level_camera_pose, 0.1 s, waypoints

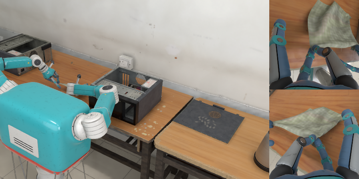R -350 1055 1715, -6 53 84, 47 76 -45, 0, tips 0 -3 124, 75 0 122, 0 8 125, -75 0 122. L -495 1049 1799, 51 84 21, 77 -55 33, 0, tips 0 3 124, 77 0 122, 0 -5 128, -75 0 122. Camera 1137, 2 52 85, 100 -3 0
R412764679494553584547576455000t500500500i500500500m500500500r500500500 L376762700551584521577445533000t500500500i500500500m500500500r500500500

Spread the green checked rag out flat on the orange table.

R409771673489562578540575447000t500510495i501500500m500483490 L372769694547586519579449534000t500489494i499500500m500522488r499500500
